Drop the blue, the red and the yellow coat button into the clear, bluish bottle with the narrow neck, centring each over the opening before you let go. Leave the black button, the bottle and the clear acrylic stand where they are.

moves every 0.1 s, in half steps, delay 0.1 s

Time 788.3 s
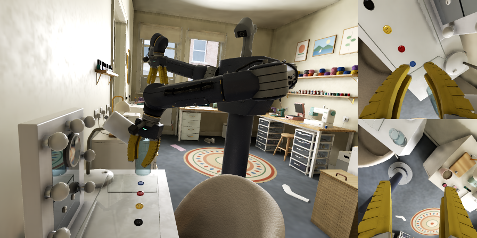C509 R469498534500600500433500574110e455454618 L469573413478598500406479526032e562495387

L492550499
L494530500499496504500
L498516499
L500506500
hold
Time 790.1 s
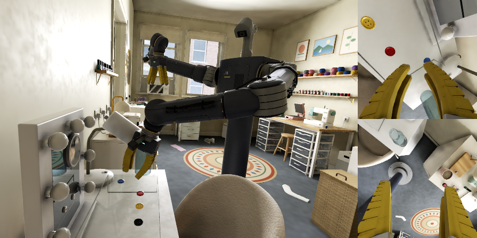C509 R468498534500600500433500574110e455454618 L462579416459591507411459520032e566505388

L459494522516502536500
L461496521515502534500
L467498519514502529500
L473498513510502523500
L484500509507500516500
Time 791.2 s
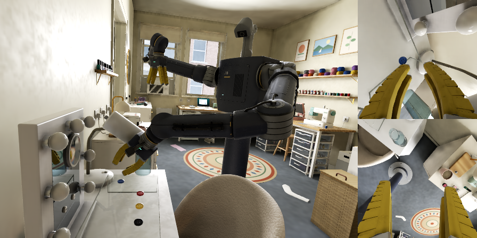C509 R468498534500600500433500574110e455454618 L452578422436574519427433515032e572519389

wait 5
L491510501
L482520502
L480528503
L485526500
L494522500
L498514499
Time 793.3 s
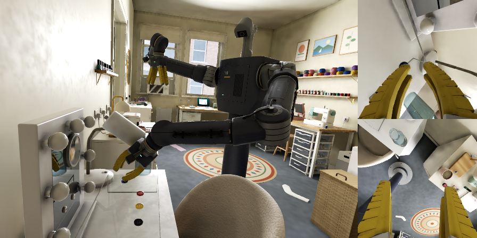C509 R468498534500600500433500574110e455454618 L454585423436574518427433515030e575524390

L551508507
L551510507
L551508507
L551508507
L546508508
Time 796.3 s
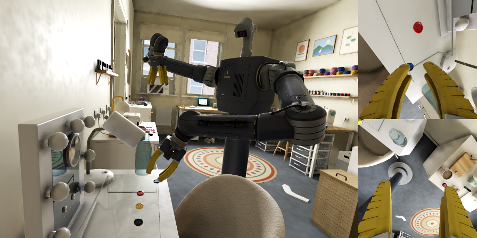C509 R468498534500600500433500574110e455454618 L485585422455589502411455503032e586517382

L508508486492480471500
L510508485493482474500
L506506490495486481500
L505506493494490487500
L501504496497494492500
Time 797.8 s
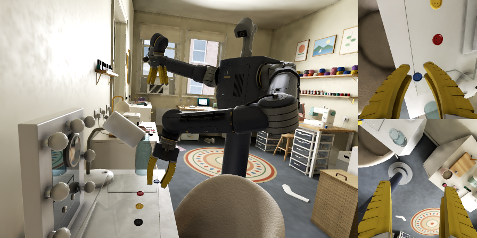C509 R468498534500600500433500574110e455454618 L486591418479597488403477488032e573514386

hold
hold
L502504501501500498488
hold
hold
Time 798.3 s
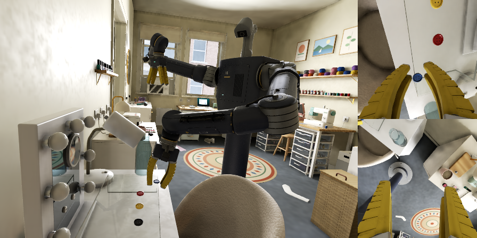C509 R468498534500600500433500574110e455454618 L486591418479597488403477488032e573514386

hold
hold
hold
hold
L503500499
L503494499
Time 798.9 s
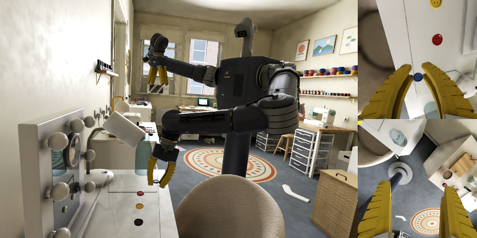C509 R468498534500600500433500574110e455454618 L486591418479597489403477488023e573514386

L500486500
L496480500
L490476498
L490480498
L492486499
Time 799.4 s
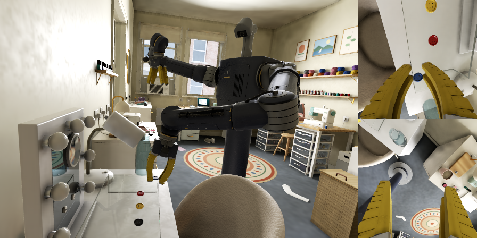C509 R468498534500600500433500574110e455454618 L485586417479597488403478488023e572511386

L496492500
hold
hold
hold
L505484509
L512466520501500498500
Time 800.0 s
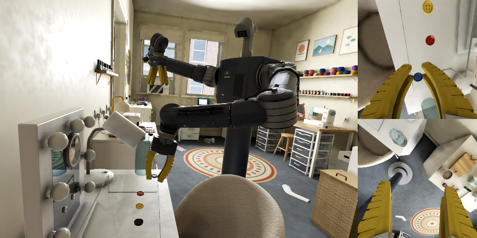C509 R468498534500600500433500574110e455454618 L484585418479597488403478488023e572509386

L518446535500500494500
L519438549501500492500
L512432563501500492500
L506436571502500490500
L496442580502500490500
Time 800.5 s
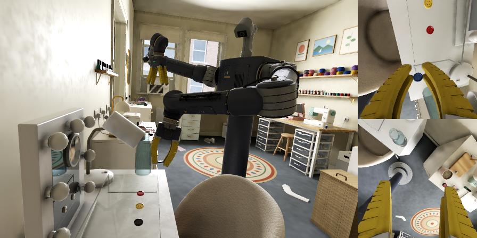C509 R469498534500600500433500574110e455454618 L488568432485598489402483488023e566499386

L487448583502500490500
L476456587502500490500e428478545
L467464588501500492500e425484554
L461474588501500492500e424486560
L454480585501500492500e424488567
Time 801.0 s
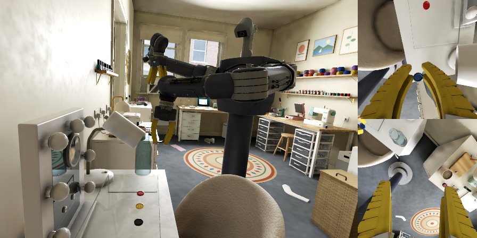C509 R468498534500600500433500574110e455454618 L483558452492599490401491487023e547493399

L446488582503500493500
L441496578503500493500
L440502564500500494500
L444506553500500496500
L456508536501500498500
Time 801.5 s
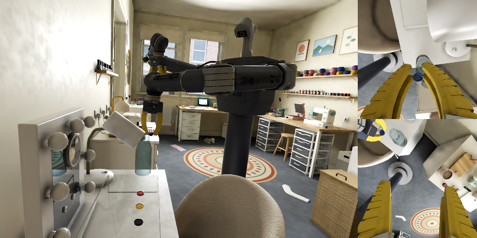C509 R468498534500600500433500574110e455454618 L469556472500600491401499487023e530491419

L470508522501500498500
L483506510
L491502505
hold
L497500501
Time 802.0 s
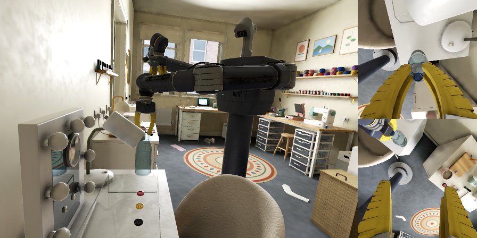C509 R469498534500600500433500574110e455454618 L463558476501600491401500487023e526491425

hold
hold
L501500498500500500510
L501500498500500500507
L500500500
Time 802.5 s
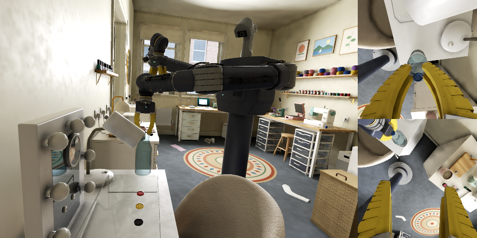C509 R468498534500600500433500574110e455454618 L463558476501600491401500487030e526491425

hold
hold
hold
hold
hold
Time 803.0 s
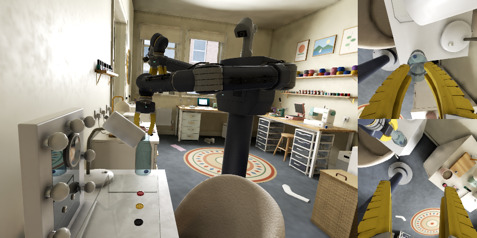C509 R468498534500600500433500574110e455454618 L463558477501600491401500487032e526491425

hold
hold
L515498489
L534496475501500503500e527506459
L551492453500500504500e545506434
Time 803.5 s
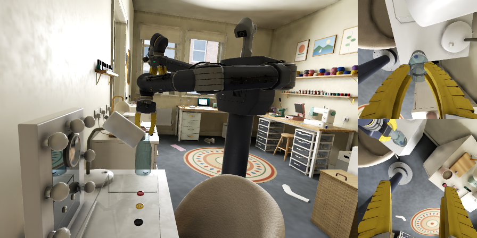C509 R468498534500600500433500574110e455454618 L466557474500600491401499487032e529491421

L562492441500500506500e557504421
L567494428500500506500e567500417
L568498421500500504500e573500419
L559502416500500504500e576500422
L552504411500500504500e580502428
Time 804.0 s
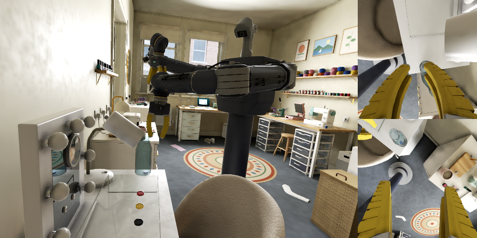C509 R468498534500600500433500574110e455454618 L482556455494599491401493487032e546492399

L546508406500500504500e580504435
L540514404500500506500e581506442
L529520404498500506500e576508450
L519524402498500506500e572512460
L507528402500500506500
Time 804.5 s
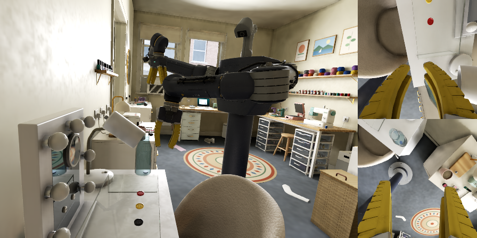C509 R469498534500600500433500574110e455454618 L491560430488599491402487488032e567494384

L499532400500500506500
L486538404500500506500
L475544411499500508500
L461548420499500508500
L451550427497500507500
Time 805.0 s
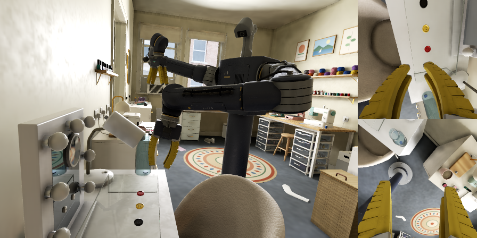C509 R469498534500600500433500574110e455454618 L485572403482598491403481488032e576500381

L446548442498500506500
L448542458500500506500
L456532474498500506500
L467522485498500506500
L481512494
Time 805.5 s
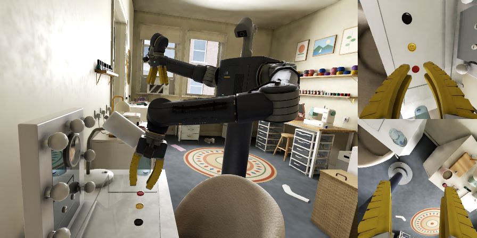C509 R468498534500600500433500574110e455454618 L474581395479597490403478488032e570506385

L490506498
hold
L497500501
hold
hold
L489510500
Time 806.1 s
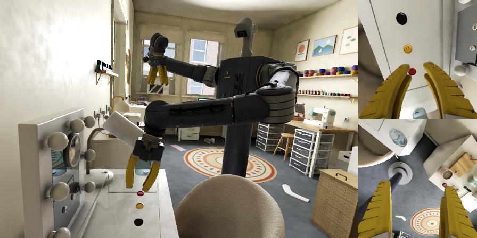C509 R468498534500600500433500574110e455454618 L473582394478597490403477488032e570507386

L479518498
L478522500
L485522500
L491520501
L496514499
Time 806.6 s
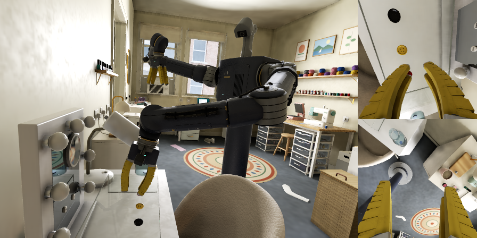C509 R469498534500600500433500574110e455454618 L469586394478597490403477488032e565510390

L500508500
L502506501
L508506501
L516508502
L527508502
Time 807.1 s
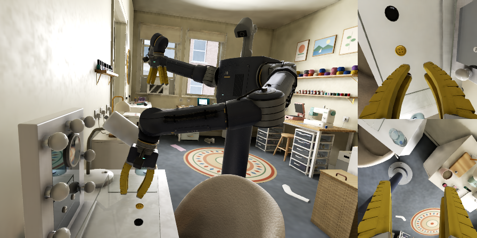C509 R468498534500600500433500574110e455454618 L470588394478597490404477488031e566510389

L535508503
L542508504e537510482
L543510504
L542510504
L535508503
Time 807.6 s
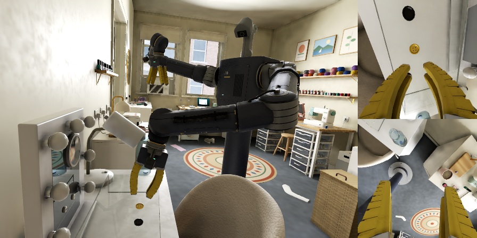C509 R469498534500600500433500574110e455454618 L479588395478597491404477488031e575511384

L525508503
L514508501
L508500501
L506492500
L512490503498500499500
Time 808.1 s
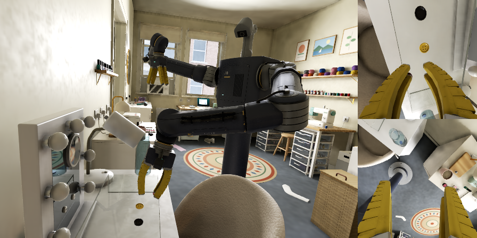C509 R468498534500600500433500574110e455454618 L483587396478597490403477488032e578510383

L522490504
L528500505498498499500
L526506504498498499500
L516508504
L508506501
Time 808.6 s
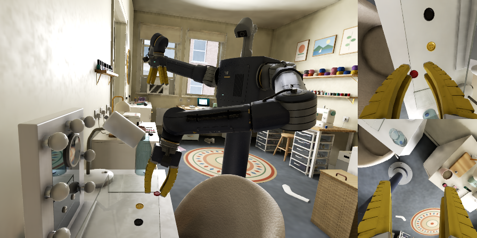C509 R468498534500600500433500574110e455454618 L489587397478597489403477487032e582510381

hold
hold
hold
L502508501
L502516501
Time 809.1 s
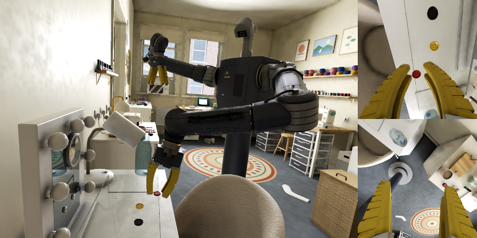C509 R468498534500600500433500574110e455454618 L489588397479597489403477487032e583510381

L502520501
L500516500
L503512499
L501508498
hold
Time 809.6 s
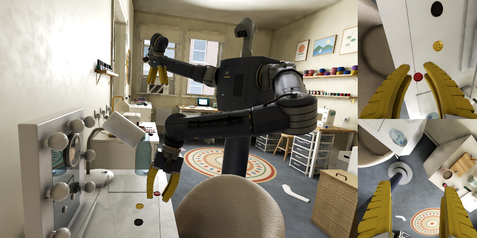C509 R469498534500600500433500574110e455454618 L489591397478597489403477487031e583512381

hold
L503504499498500499488
hold
hold
L503504499501498498500
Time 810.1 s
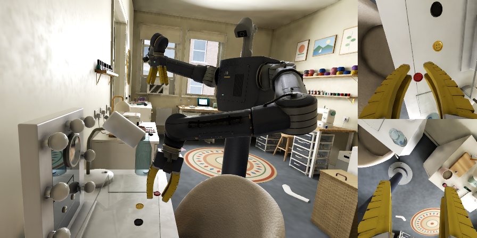C509 R468498534500600500433500574110e455454618 L489591397478597488404477488032e583512381

hold
hold
hold
hold
L502504501
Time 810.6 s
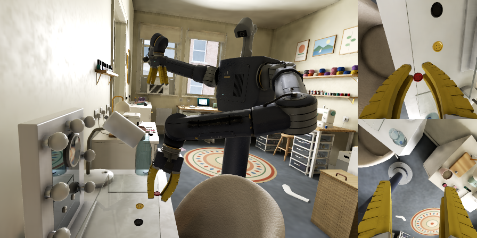C509 R468498534500600500433500574110e455454618 L489591397478597488404477487024e583512381

L502502501
L502498501
L500490500
L498482499
L492478499
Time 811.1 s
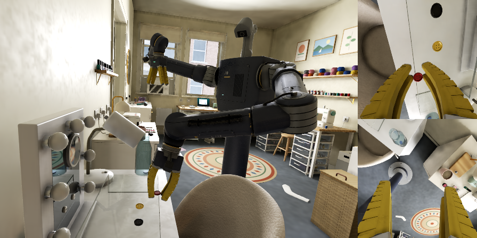C509 R468498534500600500433500574110e455454618 L489589397479597488403478487023e582511381

L488478497
L490482498
L494488500
hold
L498498499
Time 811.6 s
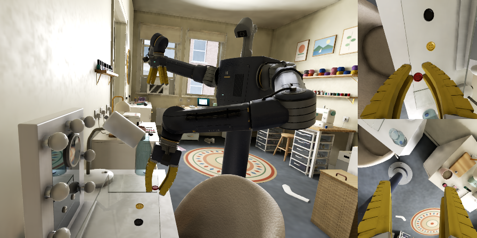C509 R468498534500600500433500574110e455454618 L487585397479597488403478487023e581509381

hold
hold
L508484512501500498500
L520466525
L525448544500500496500
L527440562501500492500
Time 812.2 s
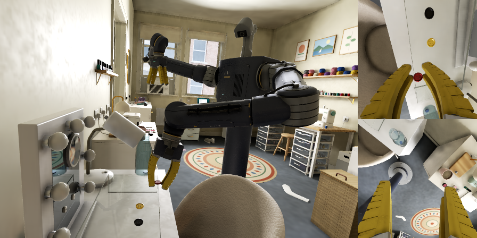C509 R469498534500600500433500574110e455454618 L491579402480597488403479487023e582505379

L520436579501502492500
L513440591501502492500
L502446598502500490500e448474518
L490452601504500491500
L480460604503500493500
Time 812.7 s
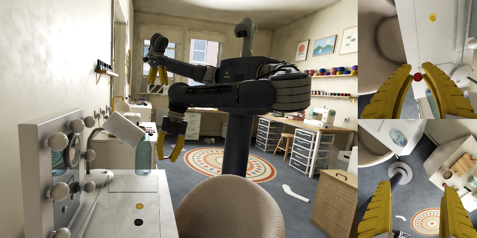C509 R468498534500600500433500574110e455454618 L493564425487599489402486487023e572497382

L472466603501500492500
L466472603501500492500
L458478602501500492500
L453486597503500493500e413498569
L445490596502500494500e417502575
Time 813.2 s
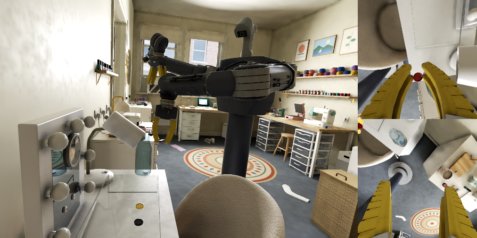C509 R469498534500600500433500574110e455454618 L484557452494599490401493487023e549492397

L438496592502500494500e418502582
L434500586500500494500e420498587
L434504575500500494500e433502583
L439506562501500496500
L453508542501500498500
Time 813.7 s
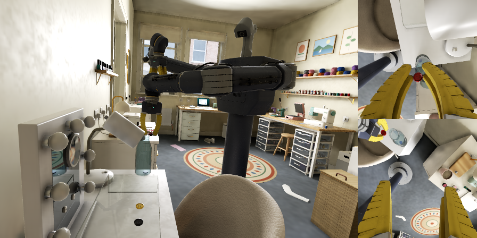C509 R468498534500600500433500574110e455454618 L468557473501600491401500486023e530492419

L466508525
L480504513
L489502506
hold
L500500500501500498500
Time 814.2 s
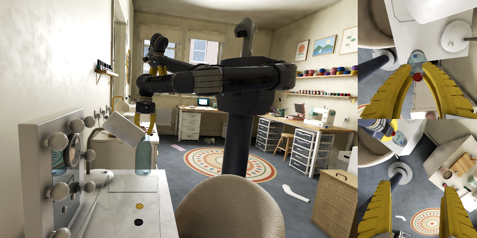C509 R468498534500600500433500574110e455454618 L462558477501600491401499487023e526493425

L500500500
hold
L500500500500500500510
L500500500500500500506
hold
hold
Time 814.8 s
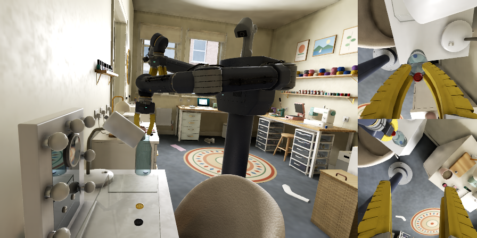C509 R468498534500600500433500574110e455454618 L462558477502600491401500486027e526493425

hold
hold
hold
hold
hold
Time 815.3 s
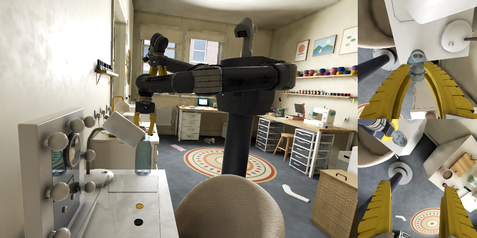C509 R468498534500600500433500574110e455454618 L462558477502600491401500487031e526493425

hold
hold
L518498488499500502500
L535494471
L554492450500500504500
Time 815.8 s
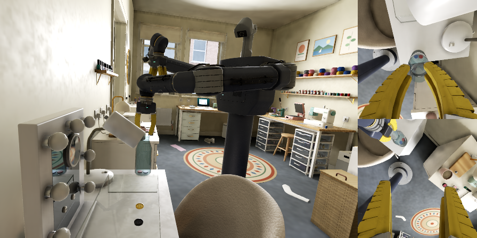C509 R468498534500600500433500574110e455454618 L466558474501600491401499487031e529492421

L566492438500502504500e561504417
L573494424500500504500
L572496417500500504500
L566500410500500504500
L561502406500500504500
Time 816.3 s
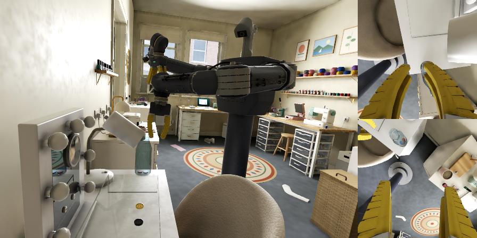C509 R468498534500600500433500574110e455454618 L483556454495599491401494487031e547492399

L555506404500500504500e590506430
L548508401498500506500e589508438
L540512398498500506500
L533516395500500504500
L523520393500500504500
